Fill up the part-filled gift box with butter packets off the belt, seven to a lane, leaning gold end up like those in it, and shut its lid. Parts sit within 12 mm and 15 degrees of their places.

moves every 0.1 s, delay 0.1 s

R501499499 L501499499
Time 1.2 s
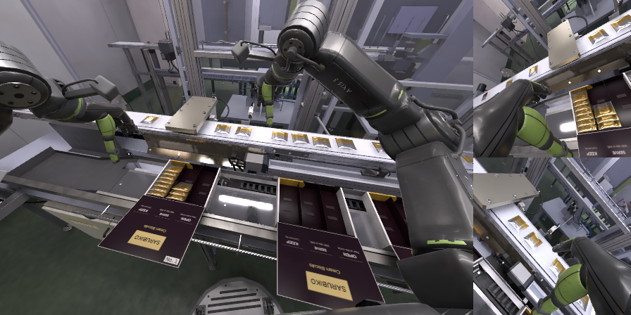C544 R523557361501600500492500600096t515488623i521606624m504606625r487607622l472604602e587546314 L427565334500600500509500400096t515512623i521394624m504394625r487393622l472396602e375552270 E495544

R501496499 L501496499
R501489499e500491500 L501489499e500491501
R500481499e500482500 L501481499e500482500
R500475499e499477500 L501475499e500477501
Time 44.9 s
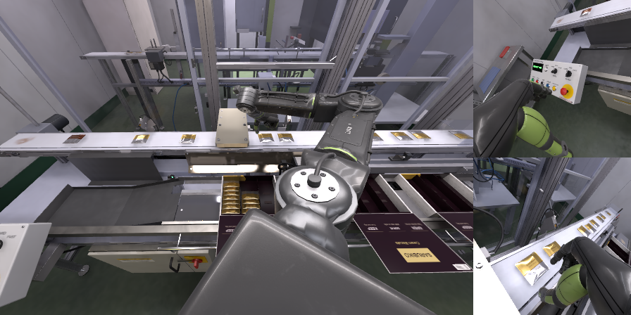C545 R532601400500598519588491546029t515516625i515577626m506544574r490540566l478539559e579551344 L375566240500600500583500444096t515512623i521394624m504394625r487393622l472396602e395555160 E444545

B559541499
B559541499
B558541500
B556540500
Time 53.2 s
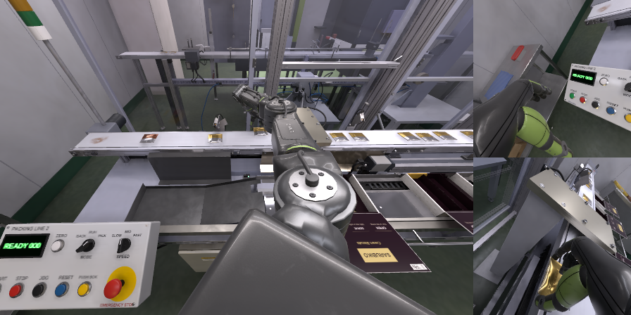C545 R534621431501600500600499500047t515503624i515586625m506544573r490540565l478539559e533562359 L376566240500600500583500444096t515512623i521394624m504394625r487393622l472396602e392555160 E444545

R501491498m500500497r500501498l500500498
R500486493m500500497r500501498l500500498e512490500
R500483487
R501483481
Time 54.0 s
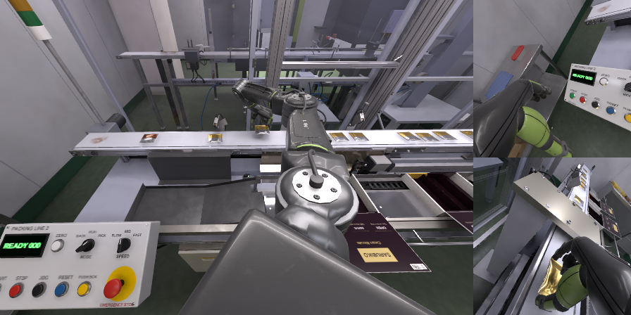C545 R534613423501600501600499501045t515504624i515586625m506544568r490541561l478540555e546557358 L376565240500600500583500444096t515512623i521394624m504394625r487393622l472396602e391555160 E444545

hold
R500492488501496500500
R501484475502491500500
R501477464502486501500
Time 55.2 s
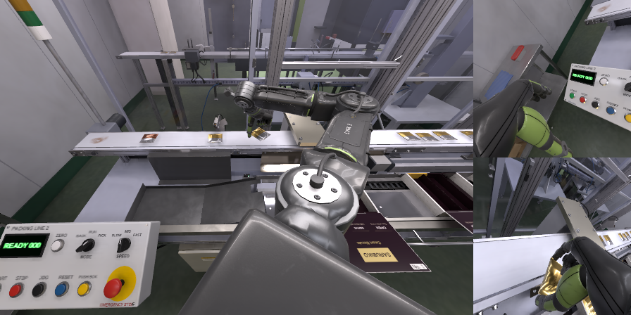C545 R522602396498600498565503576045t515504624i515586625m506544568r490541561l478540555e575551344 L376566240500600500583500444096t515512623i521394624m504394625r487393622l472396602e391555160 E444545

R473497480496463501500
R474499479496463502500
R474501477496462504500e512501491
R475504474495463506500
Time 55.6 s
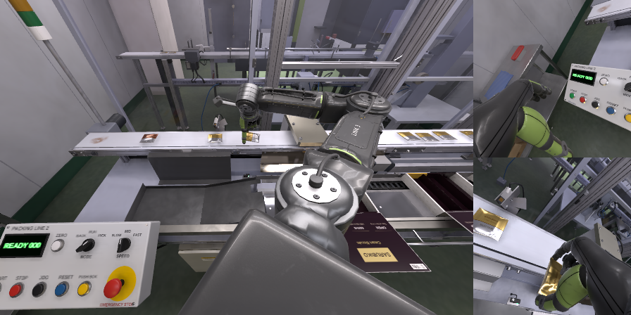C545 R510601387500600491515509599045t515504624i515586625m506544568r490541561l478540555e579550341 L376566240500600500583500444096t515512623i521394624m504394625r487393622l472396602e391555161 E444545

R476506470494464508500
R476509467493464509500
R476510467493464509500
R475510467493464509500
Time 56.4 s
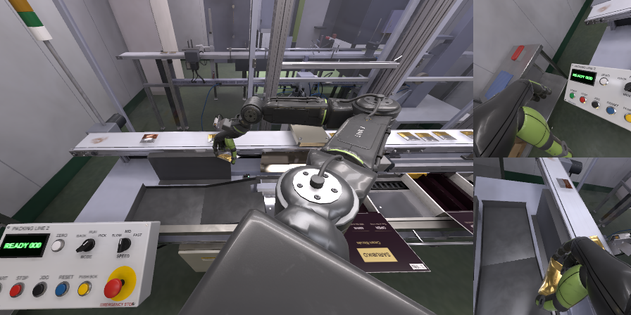C545 R488609360497595470417514554045t515504624i515586625m506544568r490541561l478540555e581550339 L376566240500600500583500444096t515512623i521394624m504394625r487393622l472396602e391555160 E444545

R483506478495476506500
R490503486497485504500
R496501494
hold
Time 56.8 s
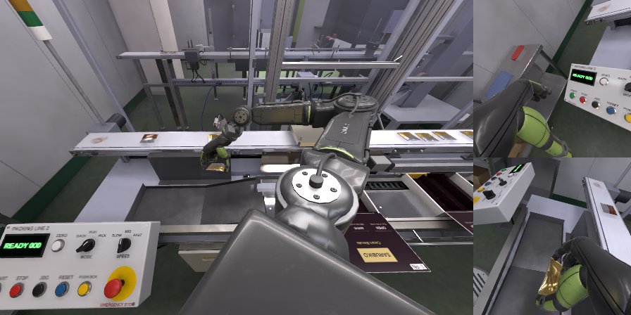C545 R481612351501593463403509521045t515504624i515586625m506544568r490541561l478540555e574552345 L376566240500600500583500444096t515512623i521394624m504394625r487393622l472396602e392555160 E444545

hold
hold
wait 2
B496497500
B490493500
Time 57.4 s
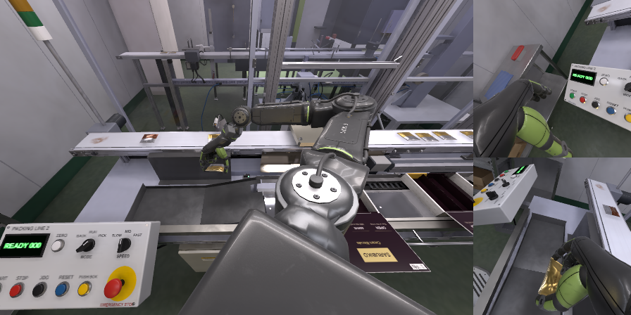C545 R480612350501593462402508519045t515504624i515586625m506544568r490541561l478540555e574552345 L376566240500600500583500444096t515512623i521394624m504394625r487393622l472396602e392555160 E444545

B483489501
B476484501
B469479501
B464476501
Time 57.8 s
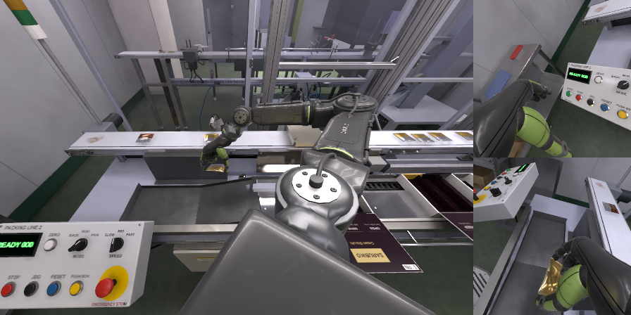C545 R481612350501593462402509519045t515504624i515586625m506544568r490541561l478540555e576552344 L376566240501600500583499444096t515512623i521394624m504394625r487393622l472396602e393555160 E444545

B459473501
B455469501
B450466501
B447464501
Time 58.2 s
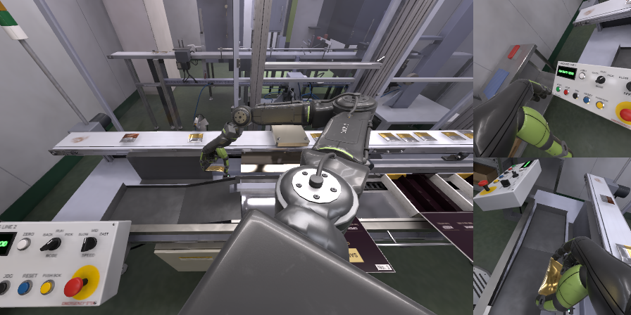C545 R481612350501593462402509519045t515504624i515586625m506544568r490541561l478540555e575552345 L376566240501600500583500444096t515512623i521394624m504394625r487393622l472396602e392555160 E444545

B444462501
B442461502
B441460502
B441460502
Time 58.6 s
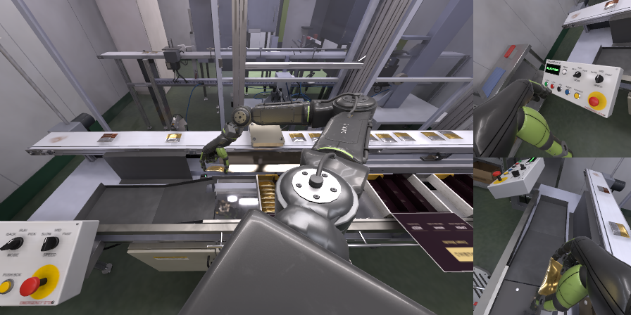C545 R481612350501593462402508519045t515504624i515586625m506544568r490541561l478540555e574552345 L376566240500600500583500444096t515512623i521394624m504394625r487393622l472396602e392555160 E444545

B441461501
B443462501
B445463502
B448465502
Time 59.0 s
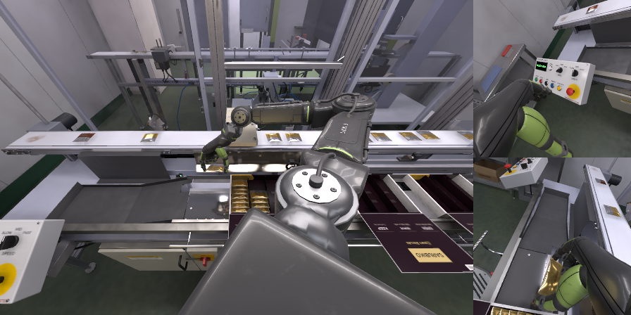C545 R480612350501593462402508519045t515504624i515586625m506544568r490541561l478540555e574552345 L375566240500600500583500444096t515512623i521394624m504394625r487393622l472396602e391555160 E444545

B452467501
B456470501
B461474501
B467478501
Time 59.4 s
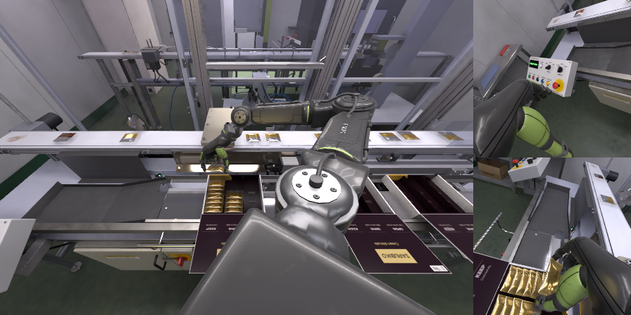C545 R480612350501593462402508519045t515504624i515586625m506544568r490541561l478540555e576552345 L375566240500600500583500444096t515512623i521394624m504394625r487393622l472396602e394555160 E444545

B473482501
B479486501
B486490500
B493495500
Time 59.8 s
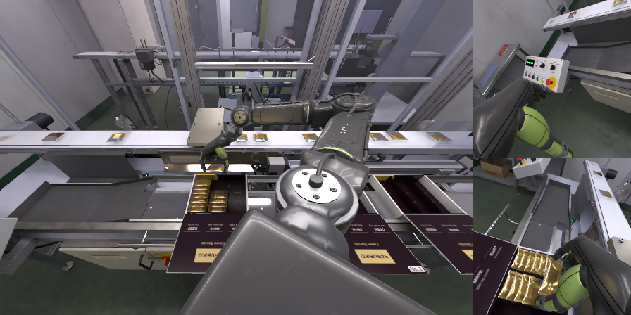C545 R480612350501593462402508519045t515504624i515586625m506544568r490541561l478540555e573552345 L375566240500600500583500444096t515512623i521394624m504394625r487393622l472396602e391555160 E444545

hold
hold
hold
hold
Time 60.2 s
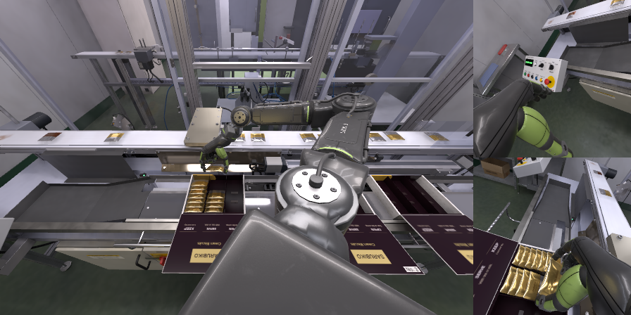C545 R480612350501593462402508519045t515504624i515586625m506544568r490541561l478540555e574552345 L375566240500600500583500444096t515512623i521394624m504394625r487393622l472396602e392555160 E444545

R502499499
hold
hold
hold
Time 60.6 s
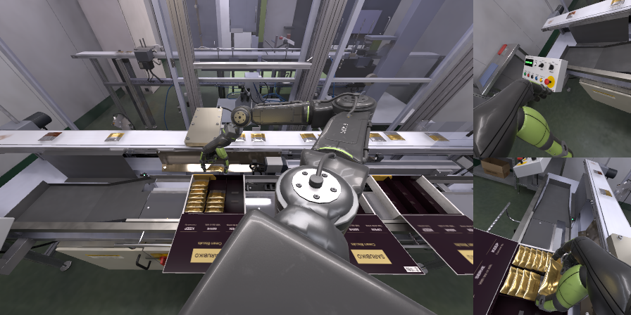C545 R480612350501593462402508519045t515504624i515586625m506544568r490541561l478540555e574552345 L376566240500600500583500444096t515512623i521394624m504394625r487393622l472396602e391555160 E444545

R499510504497496502500
R499524509493492504500
R499541507483491506500
R500551502476491506500
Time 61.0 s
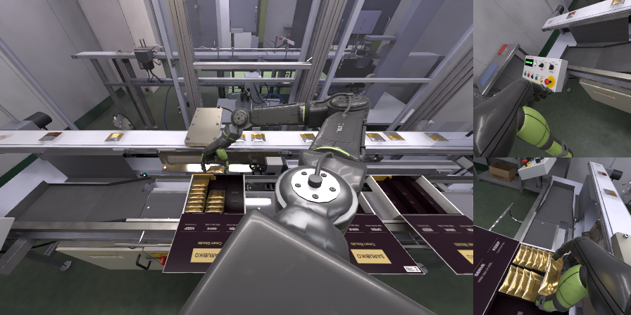C545 R480617352500591458401506512045t515504624i515586625m506544568r490541561l478540555e571553347 L376566240500600500583500444096t515512623i521394624m504394625r487393622l472396602e392555161 E444545

R500545498477494505500
R499530495482497504500
R500514495490499503500
hold
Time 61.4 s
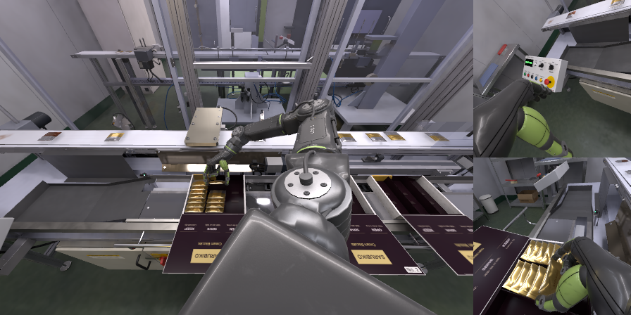C545 R480635351499572431400501502045t515504624i515586625m506544568r490541561l478540555e557561354 L376566240500600500583500444096t515512623i521394624m504394625r487393622l472396602e392555160 E444545

R500499498
R500499499
R500500500
R501503500
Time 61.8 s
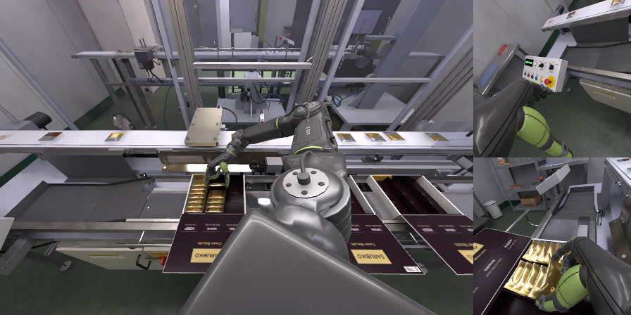C545 R480636351498570429400499502045t515504624i515586625m506544568r490541561l478540555e555562354 L376566240500600500583500444096t515512623i521394624m504394625r487393622l472396602e392555160 E444545

R501507500
R501510499
R500510499
R500507499
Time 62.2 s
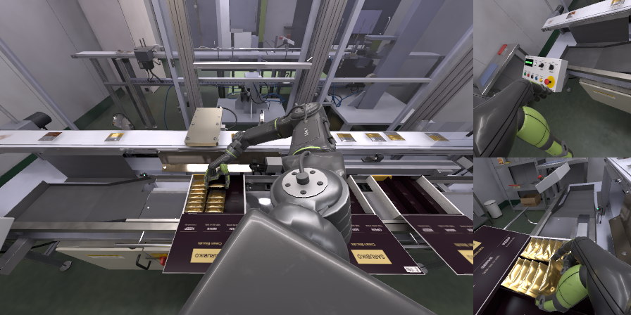C545 R480639351498570429400500502045t515504624i515586625m506544568r490541561l478540555e554563355 L376566240500600500583500444096t515512623i521394624m504394625r487393622l472396602e392555160 E444545

R500503499t499504500i500496500
Rt500501500i500499500
Rt500499500i500501500
Rt500497500i500503500
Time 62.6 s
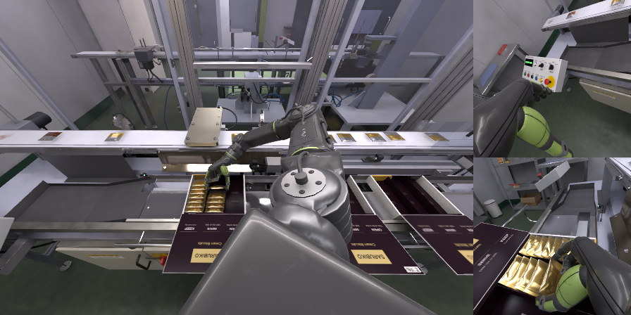C545 R480641351499570429400500502046t515504624i515586625m506544568r490541561l478540555e553564355 L376566240500600500583500444096t515512623i521394624m504394625r487393622l472396602e392555160 E444545

Rt500495500i500505500
Rt500495500i500507500m500500503r500500502l500500502
Rt500499500i500504500m500500504r500499503l500499502
Rm500500504l501499503
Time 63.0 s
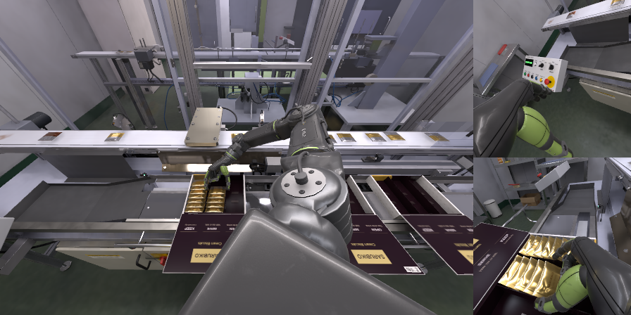C545 R480641351499570429400500502053t515499624i515591625m506544569r490541562l478540556e553564355 L376566240500600500583500444096t515512623i521394624m504394625r487393622l472396602e392555160 E444545

Rt500502500m500500503r500500502l501500502
R500493499r500500502
R500486500502500499500l500500501
R501477505512502497500l500500501
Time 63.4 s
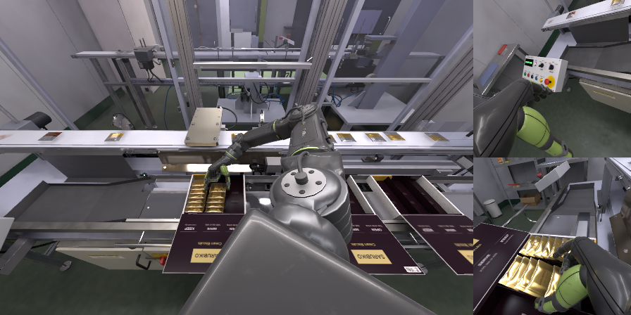C545 R480640351498570429400500502053t515501624i515593625m506543574r490540565l479539559e554564355 L376566240500600500583500444096t515512623i521394624m504394625r487393622l472396602e392555160 E444545

R501471510522504495500
R500471512522506495500
R499477512516507496500
R499487508509505497500
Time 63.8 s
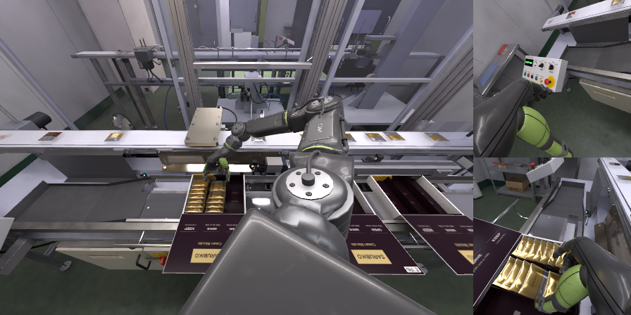C545 R480632354500584445400504506052t515501624i515593625m506543574r490540566l479539559e563556351 L376566240500600500583500444096t515512623i521394624m504394625r487393622l472396602e392555160 E444545

hold
R500499499500500500500
hold
R501499499
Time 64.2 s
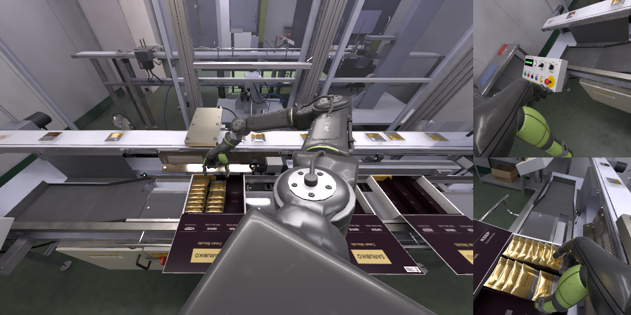C545 R480628358500589455401507513052t515501624i515593625m506543574r490540566l479539559e566555350 L376566240500600500583500444096t515512623i521394624m504394625r487393622l472396602e392555160 E444545

hold
hold
R503501502504498496500
R507504505509495492500
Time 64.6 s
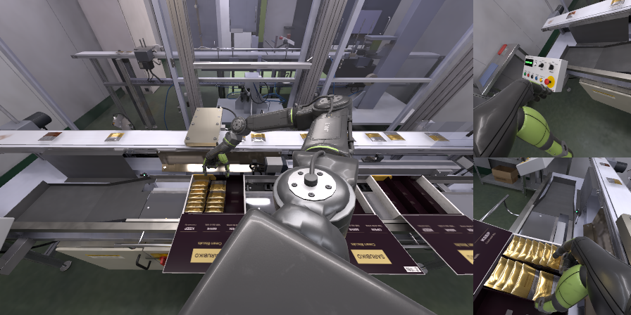C545 R480628358500589454401507513052t515501624i515593625m506543574r490540566l479539559e566555350 L376566240500600500583500444096t515512623i521394624m504394625r487393622l472396602e392555160 E444545

R510506507512493489500
R511508509515491487500
R512508511516491486500
R512510511516491486500
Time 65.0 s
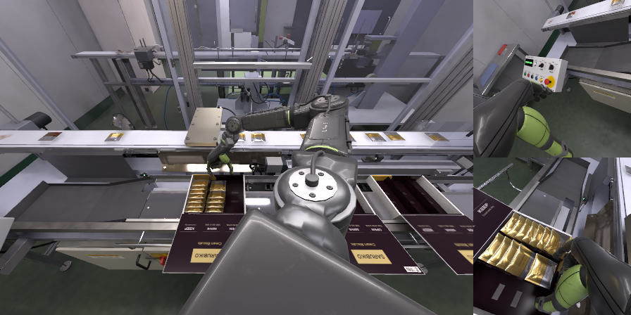C545 R485632362521594474403523504052t515501624i515593625m506543574r490540566l479539559e564555351 L376566240500600500583500444096t515512623i521394624m504394625r487393622l472396602e392555160 E444545

R511517509514492488500
R508524506510494491500
R505522502506497495500
R502517500
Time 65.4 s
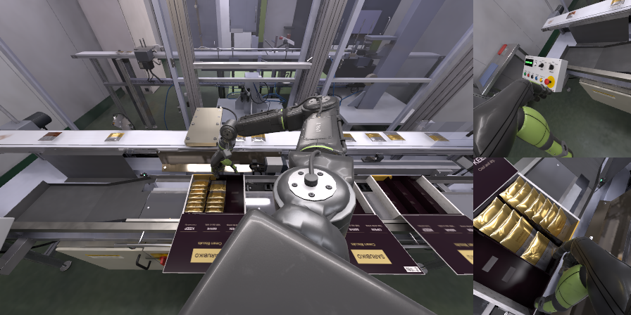C545 R490640367538592493408538500052t515501624i515593625m506543574r490540566l479539559e560557353 L376566240500600500583500444096t515512623i521394624m504394625r487393622l472396602e392555160 E444545

R500511498
R501507496500500500500
R501504493
R501504488
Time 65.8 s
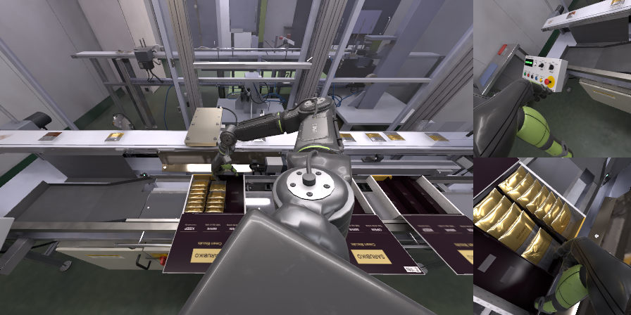C545 R490644367538592495408538500052t515501624i514591625m506543574r490540566l479539559e558558354 L376566240500600500583500444096t515512623i521394624m504394625r487393622l472396602e392555160 E444545

R502503486
R502503485i502503500
R502503485i503504501
R502502485i504504501
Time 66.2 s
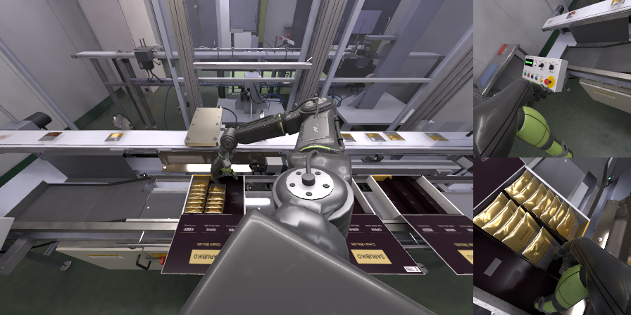C545 R490645363538592495407538501051t515501624i513590625m506543574r490540566l479539559e559558353 L376566240500600500583500444096t515512623i521394624m504394625r487393622l472396602e392555160 E444545

R501499489i501501500
R500498493i500499500
R500499499
R500499504i499499500
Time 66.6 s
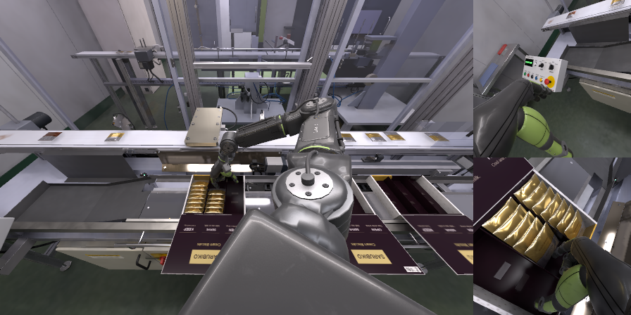C545 R490646358539592494408539500053t515501624i516593626m506543574r490540566l479539559e559558353 L376566240500600500583500444096t515512623i521394624m504394625r487393622l472396602e392555160 E444545

R500499504
R500498503
R501498502
R501498502
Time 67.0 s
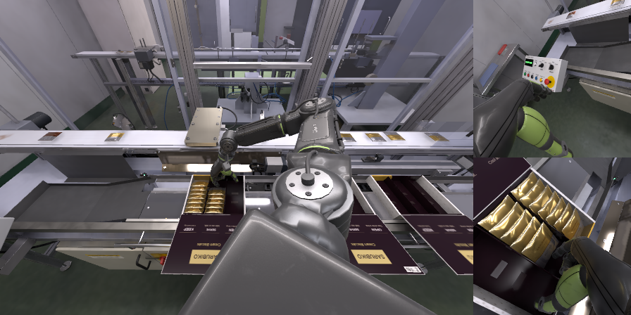C545 R490646360539592494408539500052t515501624i515593626m506543574r490540566l479539559e559558353 L376566240500600500583500444096t515512623i521394624m504394625r487393622l472396602e392555160 E444545

R501498502
R500495502
R500487501
R500478500499501501500
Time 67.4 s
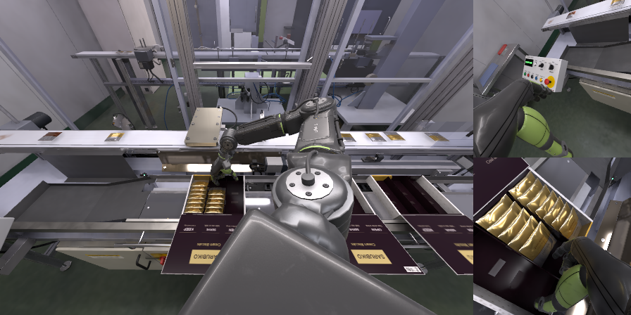C545 R490644361539592494408539500052t515501624i515593626m506543574r490540566l479539559e559558353 L376566240500600500583500444096t515512623i521394624m504394625r487393622l472396602e392555160 E444545

R498472498495503507500
R497472497490506514500
R495477496486508518500
R494482496485509520500
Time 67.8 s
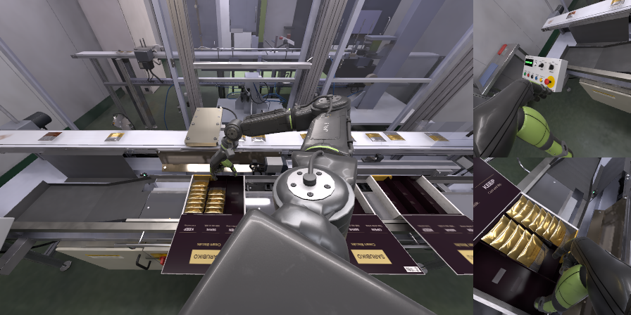C545 R488633360525595483403525502052t515501624i515593626m506543574r490540566l479539559e565555351 L376566240500600500583500444096t515512623i521394624m504394625r487393622l472396602e392555160 E444545

R495487497488508517500
R497491498491506513500
R498495498495503507500
hold
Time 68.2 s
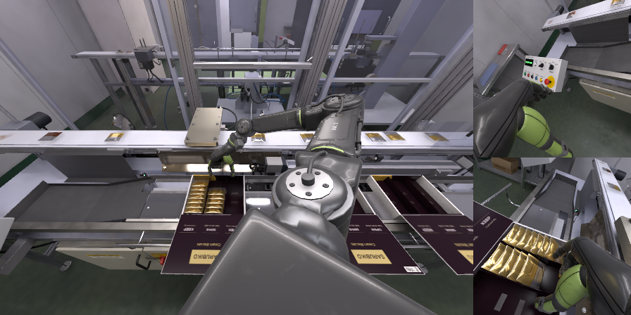C545 R485629359500594466401504510052t515501624i515593626m506543574r490540566l479539559e571553347 L376566240500600500583500444096t515512623i521394624m504394625r487393622l472396602e391555160 E444545

hold
hold
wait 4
R500491504499507497500t500498500i500502500
R501481509499516494500
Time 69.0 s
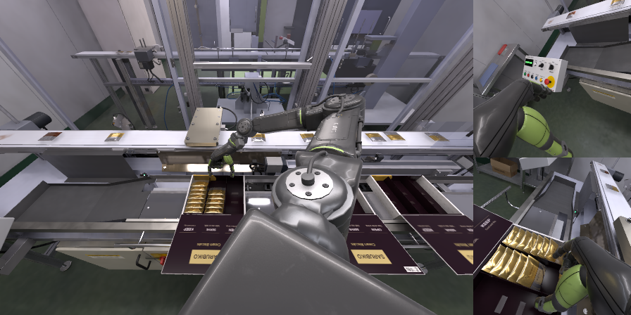C545 R485628359500594465401504512052t515501624i515593626m506543574r490540566l479539559e571553347 L376566240500600500583500444096t515512623i521394624m504394625r487393622l472396602e392555160 E444545

R503473515500526491500
R506469519501533490500
R511470521504536490500e514496490
R514474521507537490500e513497490
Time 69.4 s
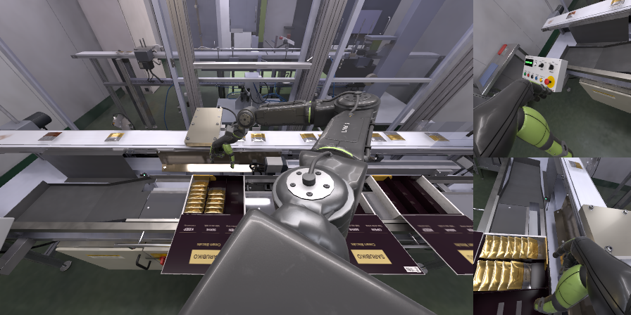C545 R487617366498594466415517550055t514499624i515595626m506543574r490540566l479539559e575551344 L376566240500600500583500444096t515512623i521394624m504394625r487393622l472396602e392555160 E444545

R515477520508537491500e508499494
R515478520509536491500
R515479520509537491500
R514481520508537492500
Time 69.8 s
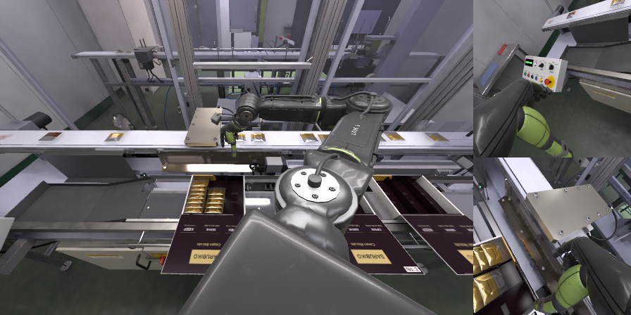C545 R493608376497598480456517588055t514499624i515595626m506543574r490540566l479539559e579550341 L376566240500600500583500444096t515512623i521394624m504394625r487393622l472396602e391555161 E444545

R514486521508537494500
R513492520508537497500
R513496520508538499500
R512498520508538500500
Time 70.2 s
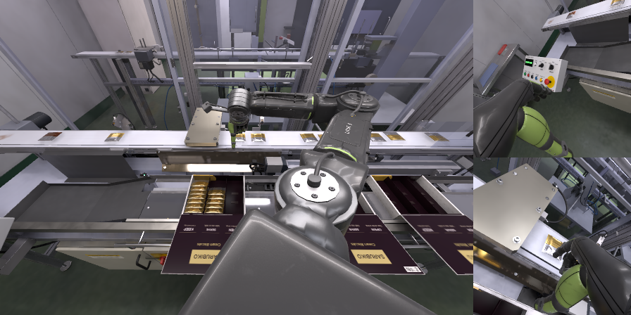C545 R500603386495600494511507599055t514499624i515595626m506543574r490540566l479539559e574551345 L376566240500600500583500444096t515512623i521394624m504394625r487393622l472396602e392555160 E444545

R512499520508538501500
R512499519508538501500
R511498519508538500500
R510498519507536500500
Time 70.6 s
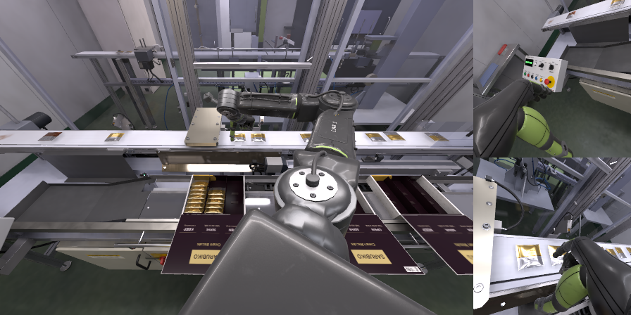C545 R505602395495599510563496577055t514499624i515595626m506543574r490540566l479539559e566553350 L376566240500600500583500444096t515512623i521394624m504394625r487393622l472396602e392555160 E444545

R509498515506529500500
R507499510505521500500
R504499505503512500500
hold
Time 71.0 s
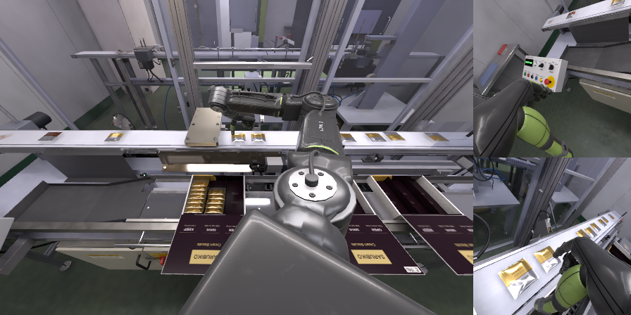C545 R509601402500598519588491547055t514499624i515595626m506543574r490540566l479539559e557556354 L376566240500600500583500444096t515512623i521394624m504394625r487393622l472396602e392555160 E444545

hold
hold
B501501500
B505503500
B511507500
